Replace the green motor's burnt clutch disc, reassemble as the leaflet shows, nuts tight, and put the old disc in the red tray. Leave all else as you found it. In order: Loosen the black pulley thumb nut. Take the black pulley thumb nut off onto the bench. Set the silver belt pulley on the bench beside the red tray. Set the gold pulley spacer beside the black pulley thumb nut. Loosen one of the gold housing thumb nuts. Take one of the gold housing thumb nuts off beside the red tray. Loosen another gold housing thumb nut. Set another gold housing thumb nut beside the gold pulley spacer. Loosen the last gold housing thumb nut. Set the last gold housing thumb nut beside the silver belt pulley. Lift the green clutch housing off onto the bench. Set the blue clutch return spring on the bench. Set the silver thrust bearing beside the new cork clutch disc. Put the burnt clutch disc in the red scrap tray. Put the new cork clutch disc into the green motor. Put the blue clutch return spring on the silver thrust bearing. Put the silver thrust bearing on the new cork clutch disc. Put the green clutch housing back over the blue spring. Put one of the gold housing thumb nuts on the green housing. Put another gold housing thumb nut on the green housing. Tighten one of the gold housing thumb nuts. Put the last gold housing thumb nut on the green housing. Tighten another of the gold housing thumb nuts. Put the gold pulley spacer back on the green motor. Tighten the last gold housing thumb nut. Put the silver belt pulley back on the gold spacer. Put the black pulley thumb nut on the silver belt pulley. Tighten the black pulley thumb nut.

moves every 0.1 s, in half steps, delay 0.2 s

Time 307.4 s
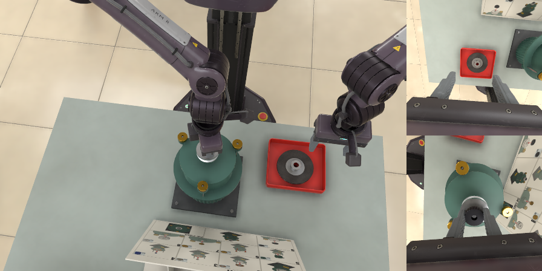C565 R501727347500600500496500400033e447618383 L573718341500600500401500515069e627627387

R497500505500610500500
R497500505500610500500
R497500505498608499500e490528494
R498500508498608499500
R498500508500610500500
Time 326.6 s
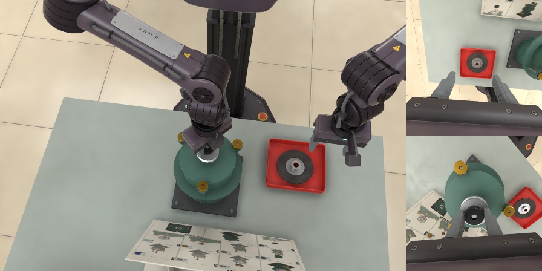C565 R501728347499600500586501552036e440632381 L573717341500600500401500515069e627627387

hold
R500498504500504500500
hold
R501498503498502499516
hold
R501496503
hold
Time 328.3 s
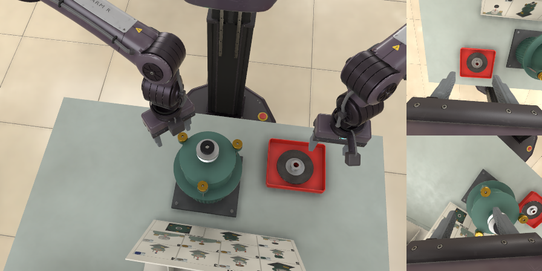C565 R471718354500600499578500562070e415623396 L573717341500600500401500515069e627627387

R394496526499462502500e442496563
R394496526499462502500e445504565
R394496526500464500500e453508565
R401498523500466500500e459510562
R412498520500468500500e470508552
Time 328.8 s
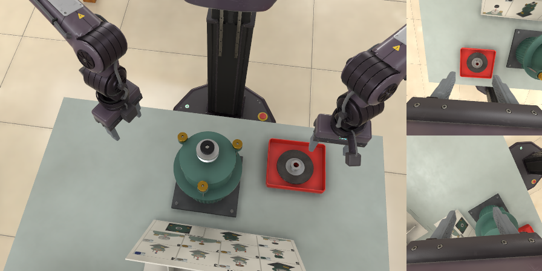C565 R445717360500600500555500584070e398622416 L573718341500600500401500515069e627627387

R448498514501480503500
hold
hold
hold
R501500503
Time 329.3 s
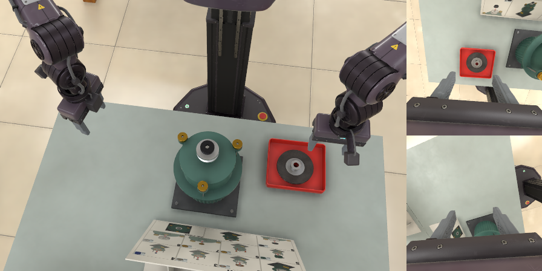C565 R429717363500600500538500592070e394623423 L573717341500600500401500515069e627627387

hold
hold
hold
hold
R502498501
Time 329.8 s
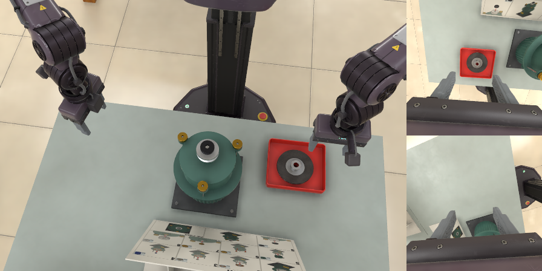C565 R429717363500600500539500592070e394623423 L573717341500600500401500515069e627627387

hold
hold
hold
hold
hold
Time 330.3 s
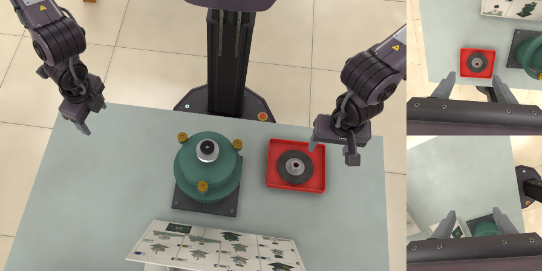C565 R430717363499600500539500592070e394623423 L573717341500600500401500515069e627627387

hold
hold
hold
hold
hold
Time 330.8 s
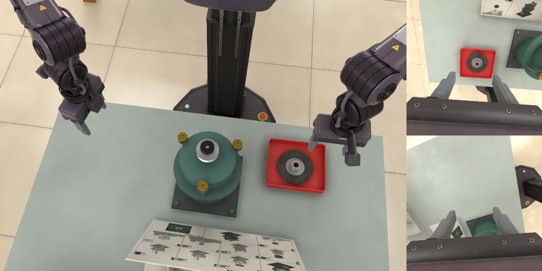C565 R430717363499600500539500592070e394623423 L573717341500600500401500515069e627627387

done
